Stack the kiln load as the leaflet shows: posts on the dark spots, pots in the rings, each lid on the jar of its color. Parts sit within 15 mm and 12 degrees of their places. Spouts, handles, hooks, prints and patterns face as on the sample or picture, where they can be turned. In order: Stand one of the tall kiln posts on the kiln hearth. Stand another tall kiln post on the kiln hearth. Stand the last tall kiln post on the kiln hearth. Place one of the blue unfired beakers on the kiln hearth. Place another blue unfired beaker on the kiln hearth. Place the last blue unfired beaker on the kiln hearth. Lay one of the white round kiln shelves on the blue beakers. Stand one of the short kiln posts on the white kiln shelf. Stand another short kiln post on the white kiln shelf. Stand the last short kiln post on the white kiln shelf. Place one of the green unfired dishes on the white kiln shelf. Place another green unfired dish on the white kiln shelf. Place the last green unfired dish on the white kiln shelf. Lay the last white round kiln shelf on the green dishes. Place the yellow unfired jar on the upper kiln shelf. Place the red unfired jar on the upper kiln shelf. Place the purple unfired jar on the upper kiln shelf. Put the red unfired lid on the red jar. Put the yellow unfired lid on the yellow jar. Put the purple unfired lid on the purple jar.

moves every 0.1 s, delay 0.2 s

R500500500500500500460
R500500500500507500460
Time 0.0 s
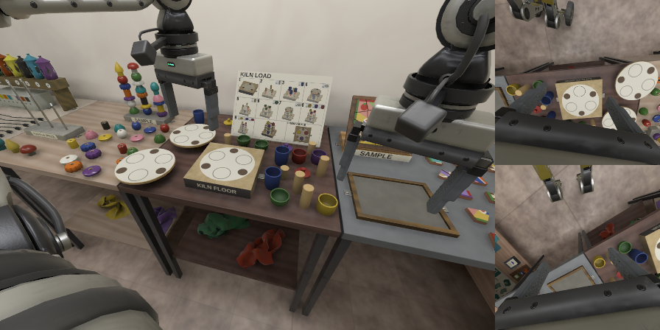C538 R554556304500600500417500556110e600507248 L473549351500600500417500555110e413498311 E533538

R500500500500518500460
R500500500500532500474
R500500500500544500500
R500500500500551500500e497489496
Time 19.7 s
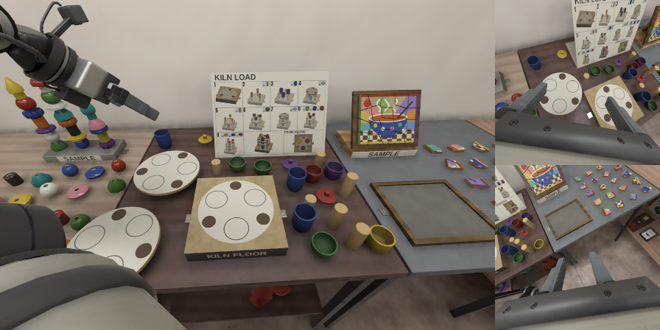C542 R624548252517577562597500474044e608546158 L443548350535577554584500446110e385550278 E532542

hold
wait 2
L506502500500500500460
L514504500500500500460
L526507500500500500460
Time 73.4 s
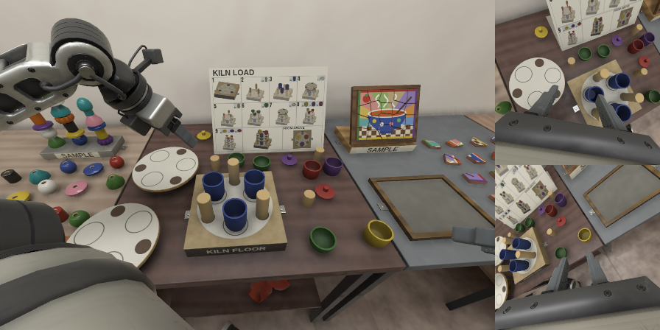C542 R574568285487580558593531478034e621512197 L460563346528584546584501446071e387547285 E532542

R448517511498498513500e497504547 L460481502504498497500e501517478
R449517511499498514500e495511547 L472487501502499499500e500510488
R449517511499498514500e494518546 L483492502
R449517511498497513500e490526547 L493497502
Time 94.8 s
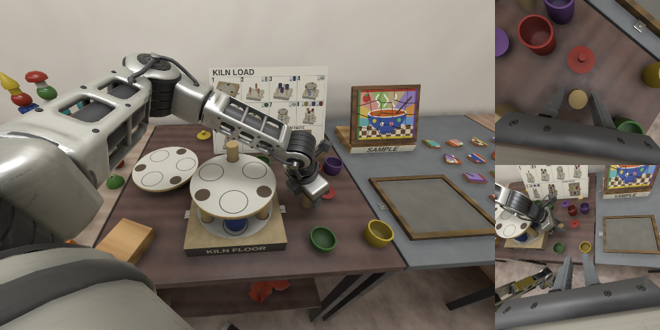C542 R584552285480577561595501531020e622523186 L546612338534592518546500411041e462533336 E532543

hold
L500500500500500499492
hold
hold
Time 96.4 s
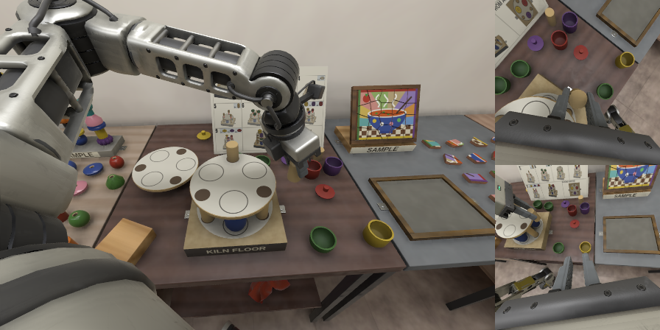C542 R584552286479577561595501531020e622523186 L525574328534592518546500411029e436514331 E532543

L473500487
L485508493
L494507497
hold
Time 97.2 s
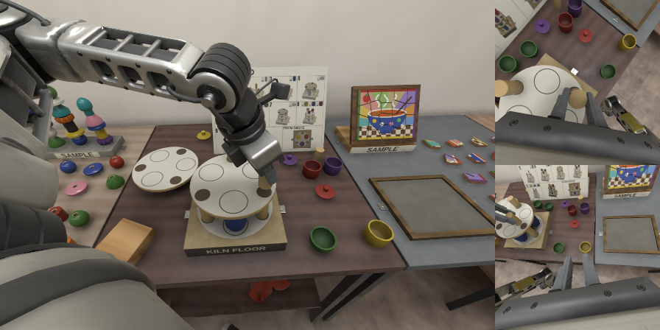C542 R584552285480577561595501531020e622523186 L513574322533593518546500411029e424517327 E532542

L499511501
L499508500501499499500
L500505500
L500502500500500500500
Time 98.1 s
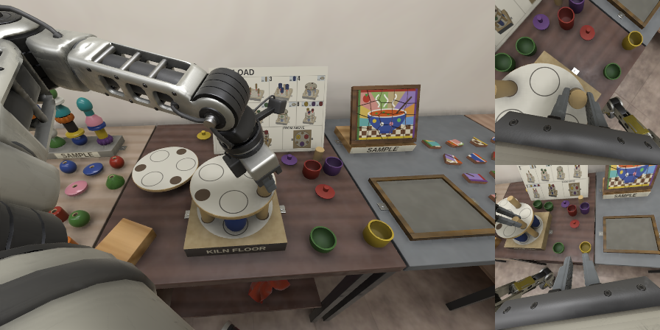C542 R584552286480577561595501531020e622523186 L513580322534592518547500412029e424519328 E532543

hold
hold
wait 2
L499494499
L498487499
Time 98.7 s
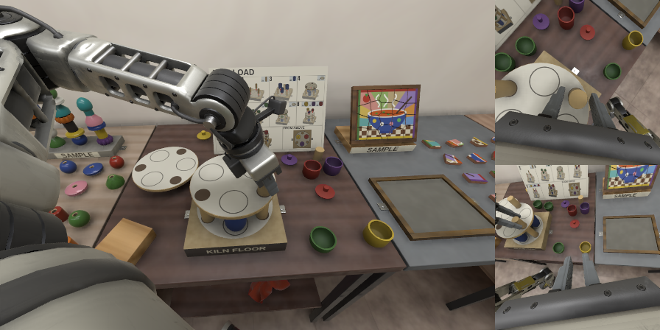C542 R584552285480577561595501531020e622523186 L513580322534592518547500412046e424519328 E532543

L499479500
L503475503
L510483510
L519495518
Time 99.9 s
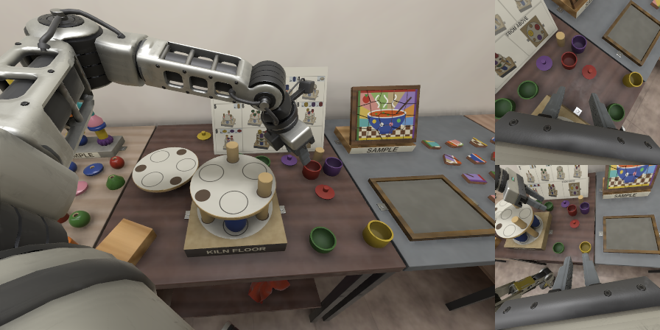C542 R584553285480577561595501531020e622523186 L538582349547585525547500412046e441521334 E532543

L531518539505500491500
L530518540505500491500
L528518541505500492500
L526519540504500493500
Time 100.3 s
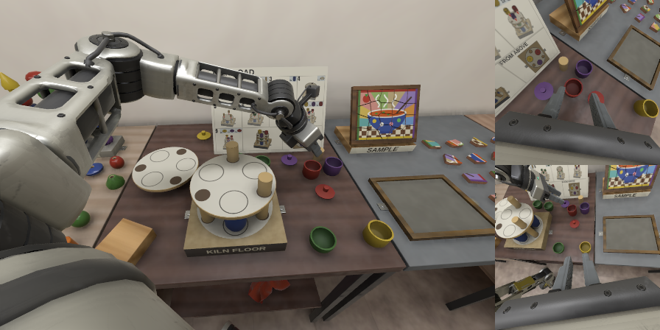C542 R584552285480577561595501531020e622523186 L552589367557576530547500412046e452529336 E532543

L523521536503500495500
L520522530
L514518521
L508512512
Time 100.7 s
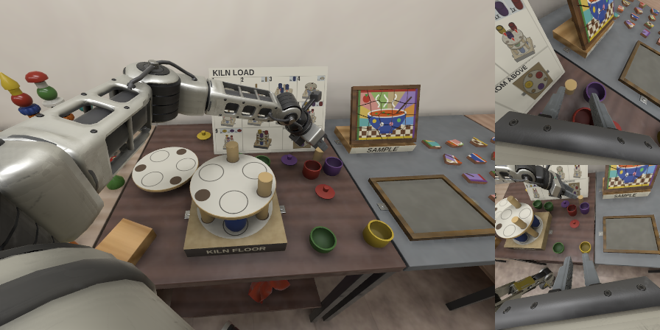C542 R584552285480577561595501531020e622523186 L562598382562571532547500411046e465538336 E532543

L502507505
hold
hold
L500500500
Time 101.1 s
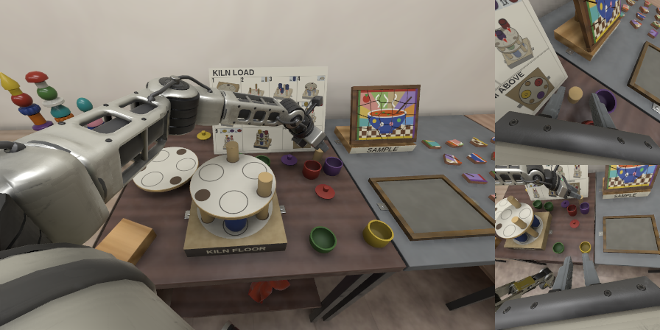C542 R584552286480577561595501531020e622523186 L564602385562571533547500412046e469542335 E532543

L501501500500500500496
L503506501
L505512503
L506516504
L506517504
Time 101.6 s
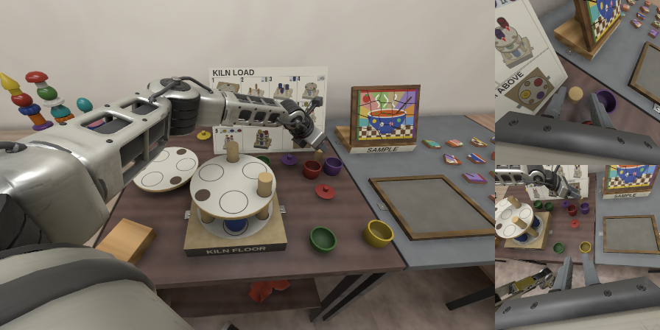C542 R584552286480577561595501531020e622523186 L565604385562571533547500412042e471544334 E532542

L506515503
L504512502
L502507502
L502504501
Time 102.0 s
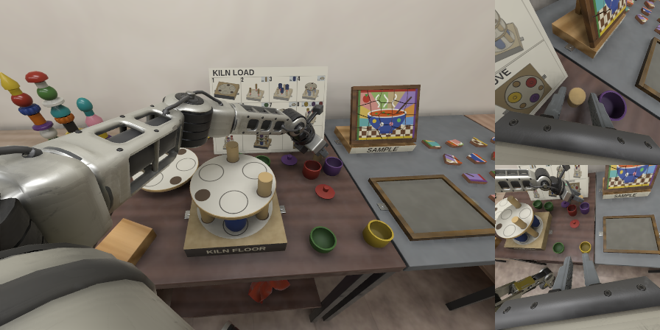C542 R584552285480577561595501531020e622523186 L568610387563571533547500411042e476549332 E532543

hold
hold
hold
L500500500500500500482
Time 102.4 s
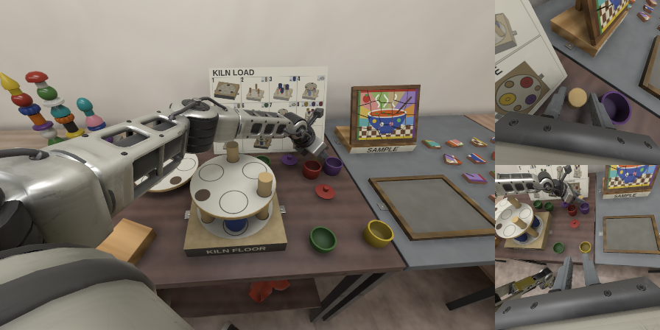C542 R584552285480577561595501531020e622523186 L568612387563571533547500412042e477550331 E532543

hold
L500500500
hold
hold
L500500500500500500492
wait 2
L499493500
L499485500
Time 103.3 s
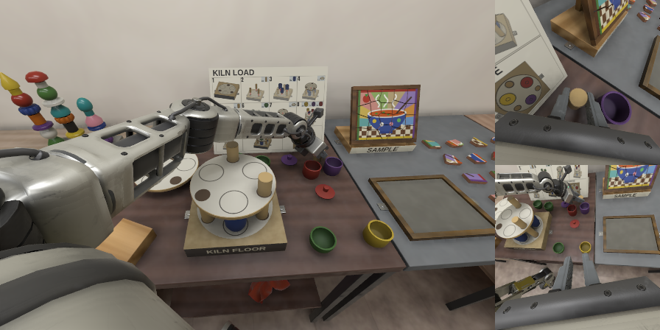C542 R584552285480577561595501531020e622523186 L568612387563571533547500411030e477550331 E532543

L497471498500501500500
L494461495500502500500e482472509
L488454491500503500500
L482455485500505500500
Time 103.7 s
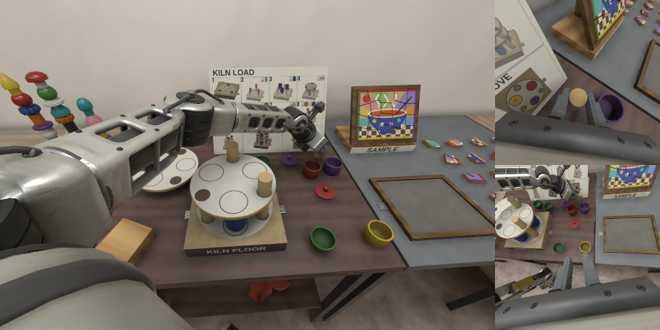C542 R584552285480577561595501531020e622523186 L567603386563571532546500411030e472542334 E532543

L474462479500507500500
L467470474500508500500
L462478470500508500500
L460485468499508500500
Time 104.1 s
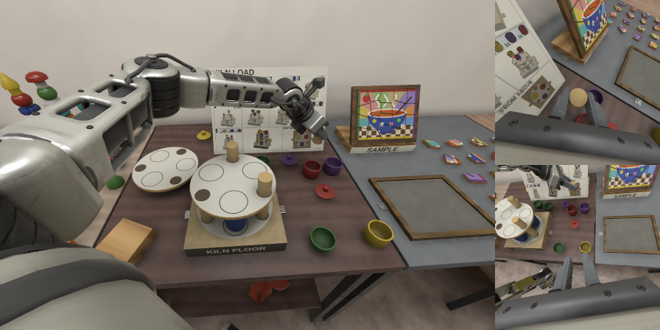C542 R584552286479577561595501531020e622523186 L558585379565571528539500408030e454531336 E532543

L459490467499509500500
L459491466500509500500e451495486
L458491467500509500500
L458492467499509500500
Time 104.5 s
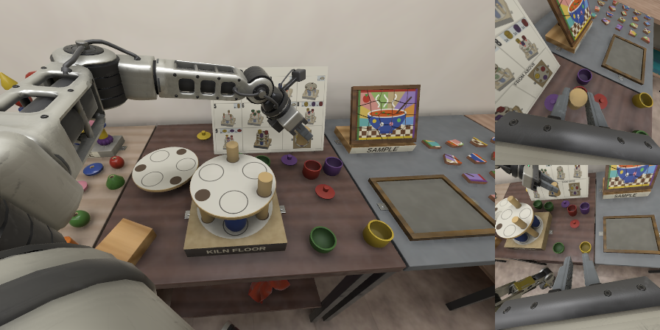C542 R584552285479577561595501531020e622523186 L540579365568571519527500404030e432528332 E532542

L458492467499509500500
L458491467500508500500
L458491467500508500500
L458491467500509500500
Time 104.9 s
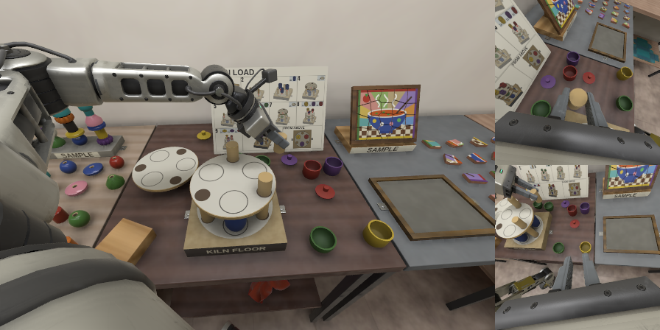C542 R584552285479577561595501531020e622523186 L521575351570570511515500401030e412530322 E532543

L458492467500509500500
L458492467500508500500
L457493468500507501500
L458495469500506500500
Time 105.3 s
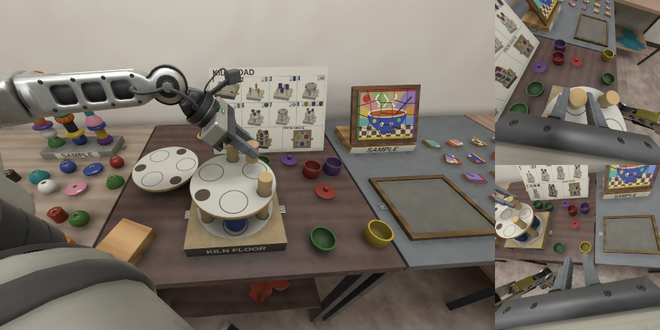C542 R584552285479577561595501531020e622523186 L503571337571570503503501400030e395533305 E532543

L460500470499504500500e478514449
L465505474
L476508483
L487511491
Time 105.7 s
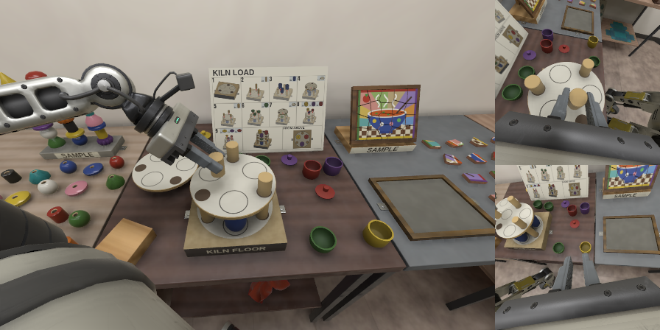C542 R584553286479577561595501531020e622523186 L485570324571570498497500400030e385538283 E532543

L495507497500501500500
hold
hold
L500500500
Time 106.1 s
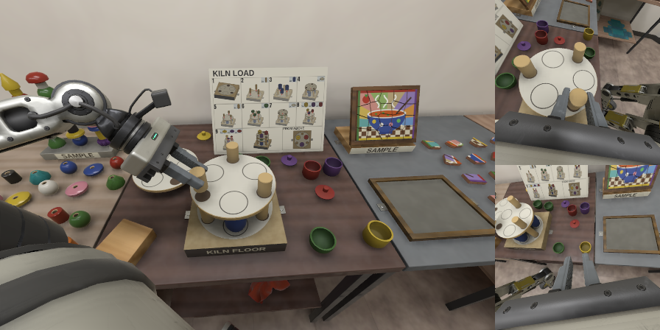C542 R584553285480577561595501531020e622523186 L480573320571570497496500400030e383539278 E532543

L500501500
L500506499
L501510499
L501512499500500501500
L500511500
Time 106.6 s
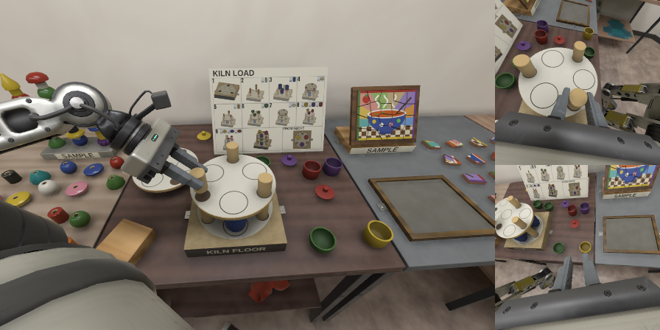C542 R584553285480577561595501531020e622523186 L480575320571570497496500400030e383539278 E532543

L500508500
L500504500
L500502500
hold
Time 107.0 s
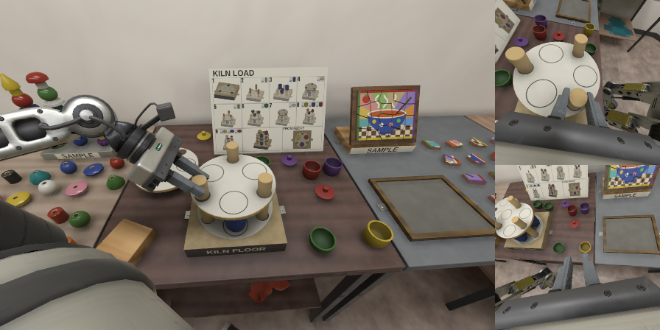C542 R584553285480577561595501531020e622523186 L480579320570571497495500400030e383538278 E532543

hold
L500500500499500500517
hold
hold
hold
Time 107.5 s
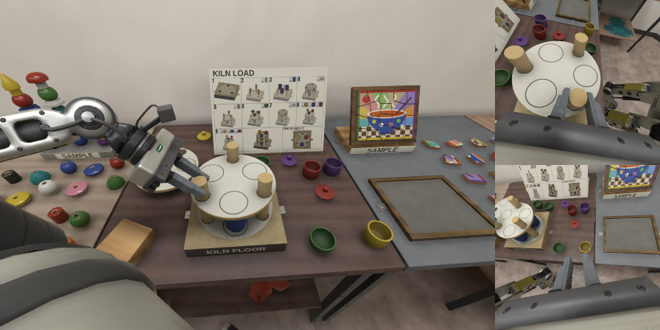C542 R584553285480577561595501531020e622523186 L480580320570571496496499400046e383538279 E532543

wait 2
L498494500500500500527
L497486502
L500477508
L504473516
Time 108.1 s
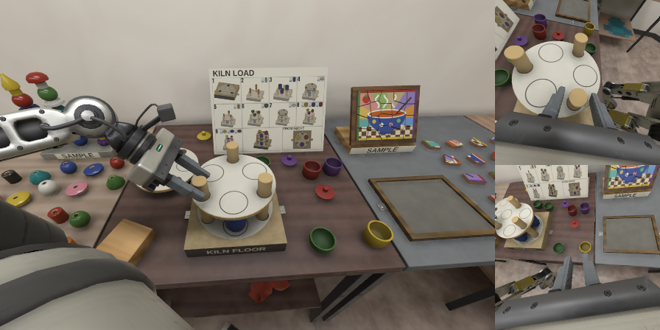C542 R584553285480577561595501531020e622523186 L480578320570571496495499400070e383538278 E532543

L512478528500500501500
L519486539500500502500
L525495545501500503500
L528500546501500503500
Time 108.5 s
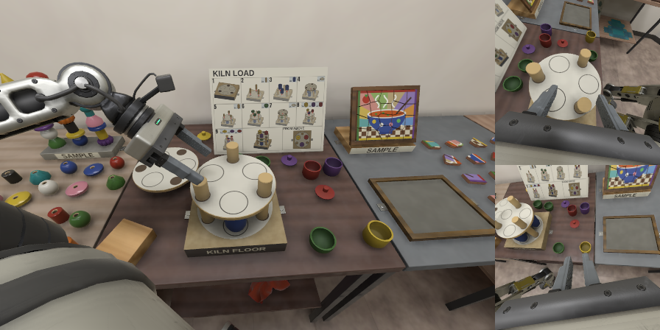C542 R584553286480577561595501531020e622523186 L483568329570572496496499400073e388535292 E532542

L528503546501499503500
L528505546501499502500
L528510546500500502500
L527515544500500503500e537493533
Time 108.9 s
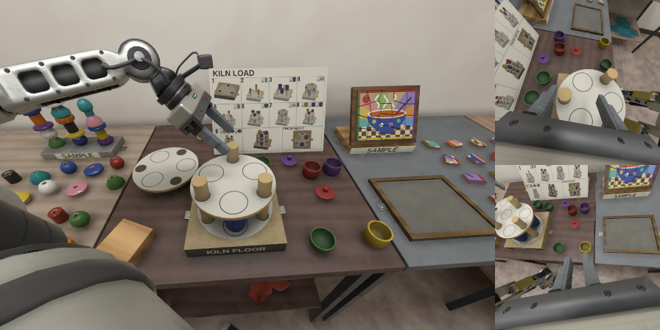C542 R584553285480577561595501531020e622523186 L495568349566575497496500400073e401531312 E532543

L524523539501499503500
L520531534502499503500
L515542526501499503500
L512548519
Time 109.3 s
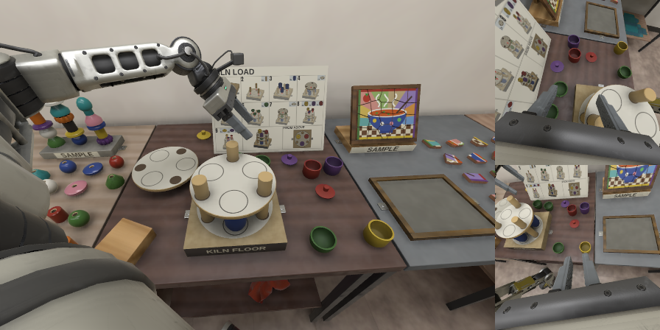C542 R584552286480577561595501531020e622522186 L507574367563577497496500400073e417529325 E532543

L509549513501500501500
L506546508501500501500
L503535504
L502521503
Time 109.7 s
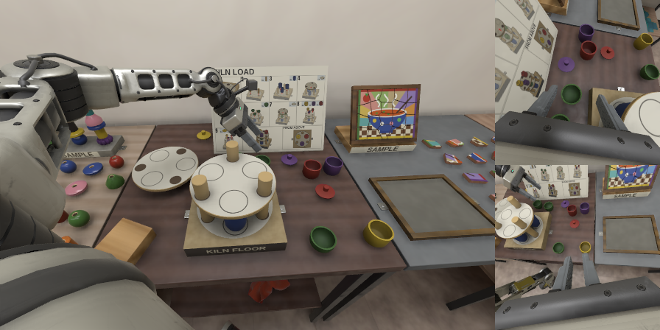C542 R584552285480577561595501531020e622522186 L512594374561579497496500400073e426536330 E532543

L501509502
L500503500
hold
hold
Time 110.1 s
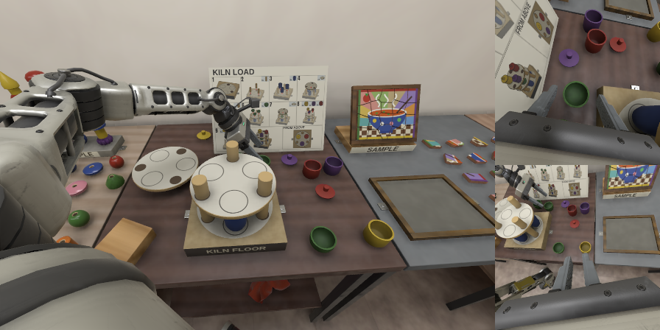C542 R584552285480577561595501531020e622522186 L513603376561579498496501400073e428538331 E532543

L502506500
L504513500
L506518499499500500500
L506518500
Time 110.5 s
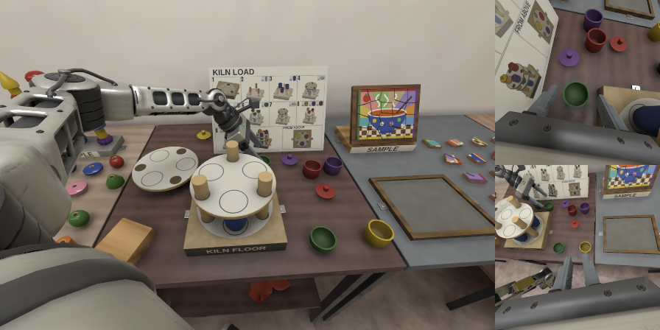C542 R584552286480577561595501531020e622523186 L514604375561579498496501400073e429539331 E532542

L505516500
L504512500
L502508499
L501504500
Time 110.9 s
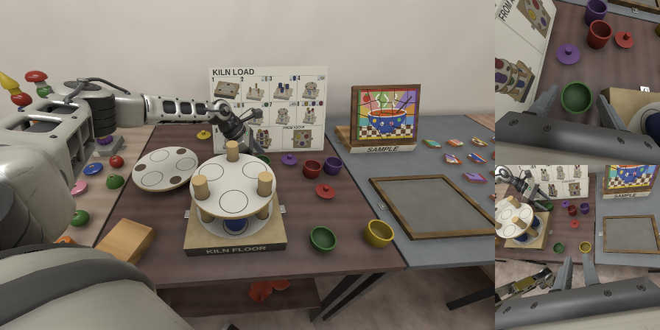C542 R584552285480577561595501531020e622523186 L516612375561579497496500400073e432543332 E532543

hold
hold
L500500500
hold
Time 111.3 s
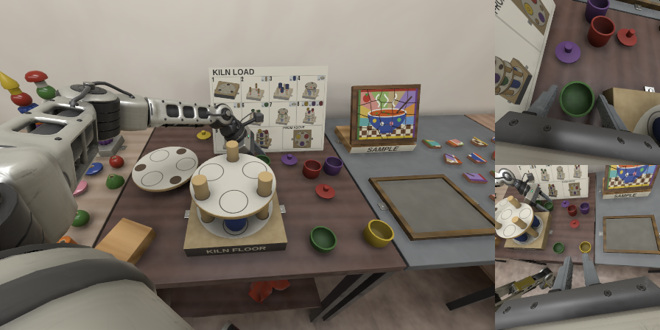C542 R584552285480577561595501531020e622523186 L517613375561579498496500400073e433543332 E532543

L500500500500500501480
hold
L500500500500500500500
hold
hold
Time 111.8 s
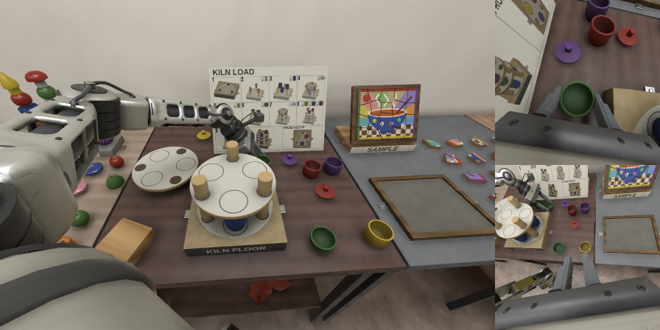C542 R584552286480577561595501531020e622523186 L517613375560580498496500400057e433543332 E532543

L500500500500500500496
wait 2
L500494500
L500486500
L500474500500499500500e495484500
L500463499
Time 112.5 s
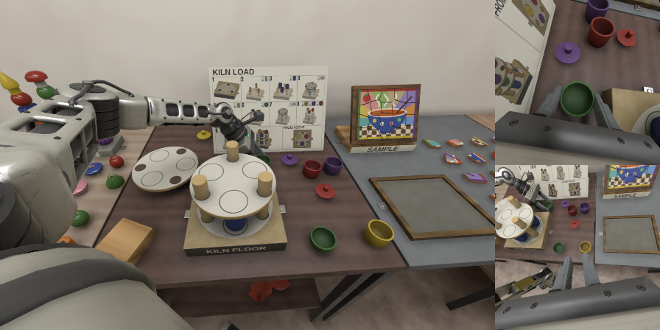C542 R584552285480577561595501531020e622523186 L517611375560580498496500400057e432542332 E532543

L500455497500497500500
L499453493500496500500
L497453486500495500500
L495457478500495500500
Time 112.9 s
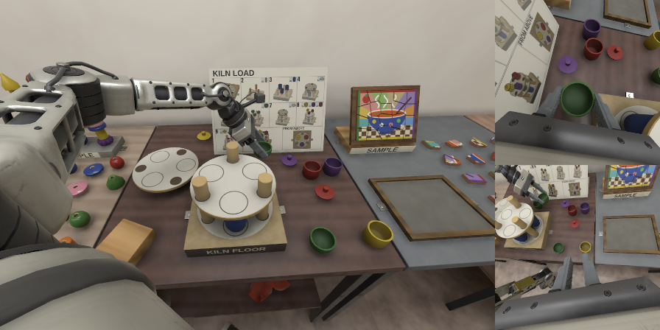C542 R584553285479577561595501531020e622523186 L516593374561580500501500400057e427534331 E532543

L494464469500495500500
L493471463499495500500
L492478458499495500500
L491484455500496500500
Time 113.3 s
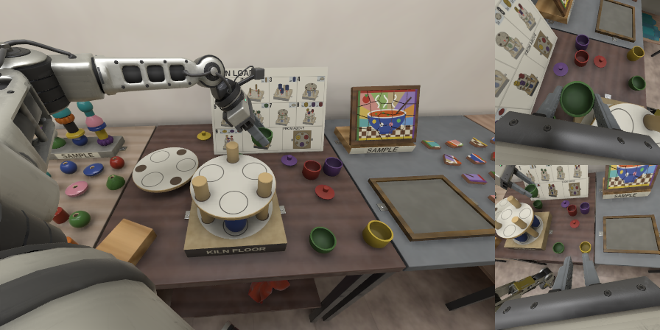C542 R584553286479577561595501531020e622523186 L514577361560580506509500400057e417528325 E532543

L491492456500497500500
L493499462
L496505474
L498509486
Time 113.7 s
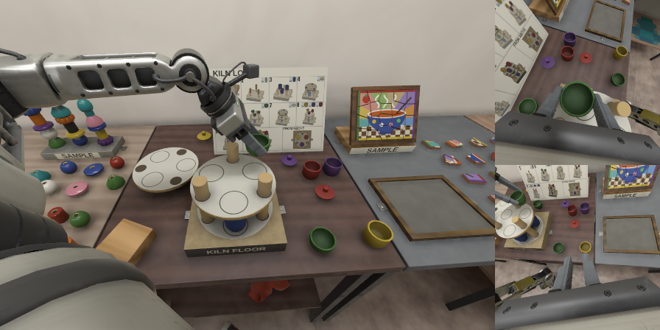C542 R584553286479577561595501531020e622523186 L510572343560580509514501401057e407528318 E532542

L499507495
hold
L500500500
hold
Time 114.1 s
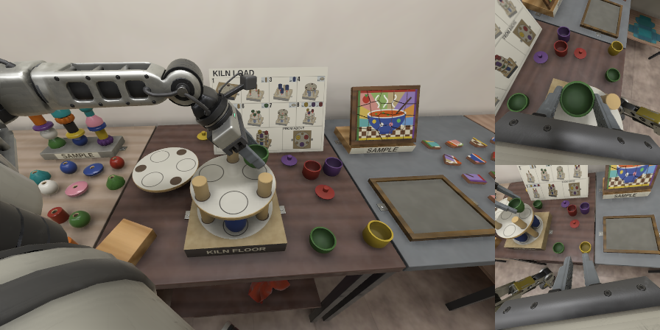C542 R584553285480577561595501531020e622523186 L509575339560580508513500401057e406529317 E532543

L500501500
L500506500
L499512500
L499513500499500499500
L500511500
L500509500
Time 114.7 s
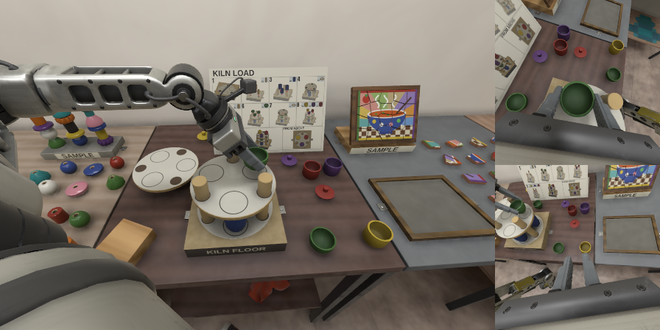C542 R584553285480577561595501531020e622523186 L509578339560580508513500401057e406530317 E532543

L500505501
hold
L500501500
hold
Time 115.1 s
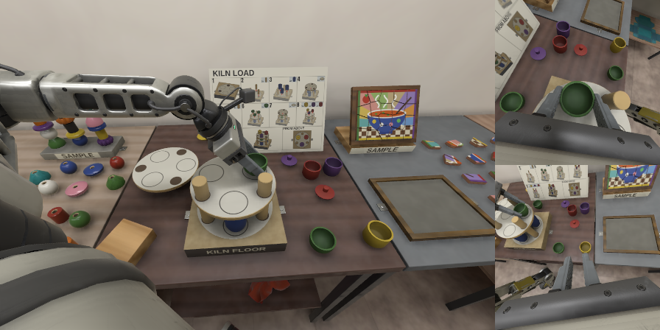C542 R584553286480577561595501531020e622523186 L509581339561579508513499401057e406530317 E532543

hold
L500501500500500500518
hold
hold
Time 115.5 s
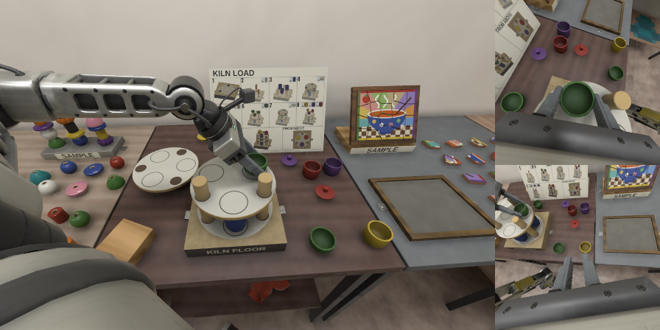C542 R584553286480577561595501531020e622523186 L509581339560579508513500401062e406530317 E532543

hold
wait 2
L498493500
L497484499
R500500500 L497473497
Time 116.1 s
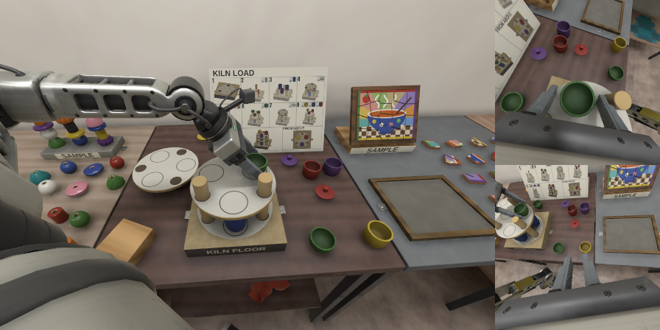C542 R584553285480577561595501531020e622523186 L508580339560579508513500401075e406530317 E532543

L499466494e498491497
L505470489500500501500e504488502
L514481484500499502500
L524498478499498504500
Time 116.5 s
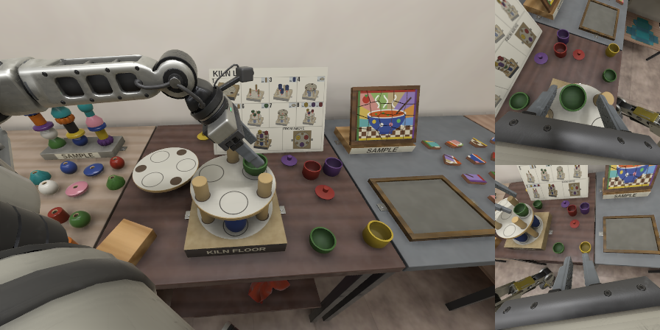C542 R584553286480577561595501531020e622523186 L509568336560579508513500401075e405527316 E532542

L531511474498496505500
L534521472498495506500
L535527472498495508500
L535531473498495508500
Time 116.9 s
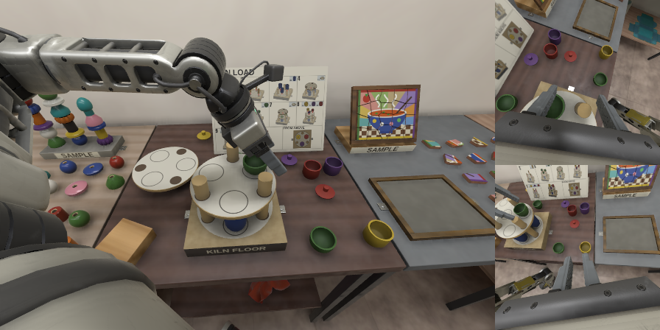C542 R584552286480577561595501531020e622523186 L521571326554584509519499402075e420521326 E532543

L533534475498494508500e563496520
L531537477498494508500e564501514
L529539478499495507500e560508509
L525539480499496505500e552516504
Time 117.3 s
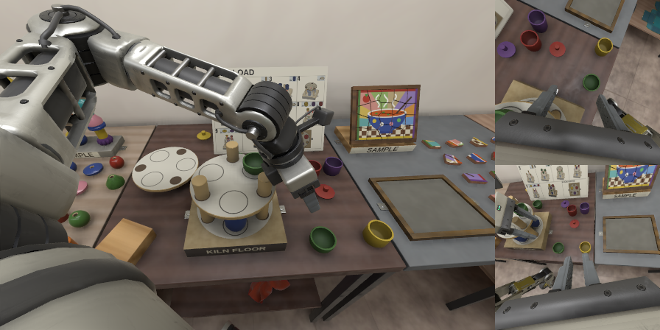C542 R584552286480577561595501531020e622523186 L536586314541590511527499404075e448519335 E532542

L521537484e540518501
L514528490500499501500e525516500
L508517494
L503508497
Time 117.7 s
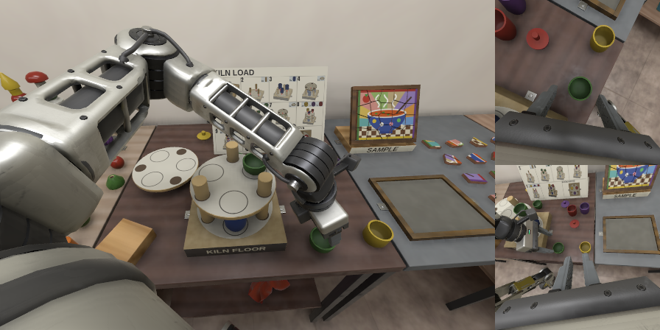C542 R584553286480577561595501531020e622523186 L545601307536593512531500405075e466526335 E532542

L501502499
hold
hold
L501506501
L502513501
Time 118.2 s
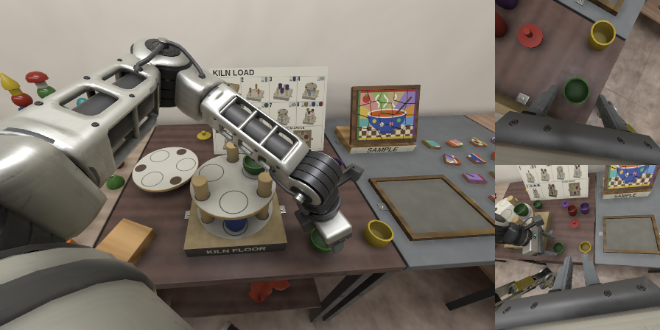C542 R584553286480577561595501531020e622523186 L546603307536593512531500405075e468528335 E532543

L504518501499501499500
L504519501
L503516501
L502512500
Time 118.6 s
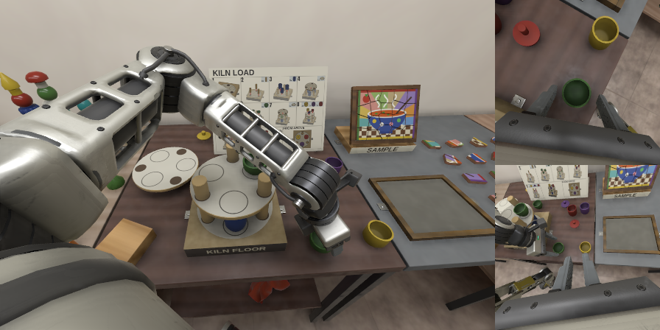C542 R584553286480577561595501531020e622523186 L547609307537592511530499405075e469533335 E532542

L502508500
L501504500
L500501501
hold
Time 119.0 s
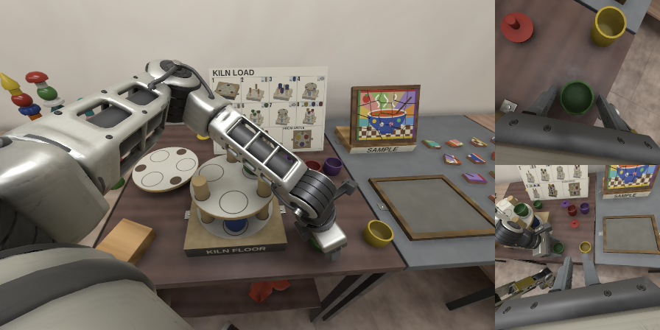C542 R584553286480577561595501531020e622523186 L548614307537592511530499405075e470536335 E532543

hold
L500500500
L500500500500500500479
hold
hold
